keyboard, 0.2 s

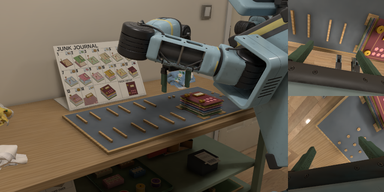R 449 360 1409, 0 100 0, -98 0 -19, 110. L 136 359 1190, 1 100 0, 81 -1 59, 110. Base. Camera 514, 1 32 95, 100 -3 0

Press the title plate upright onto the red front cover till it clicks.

L> a17 r1 s21
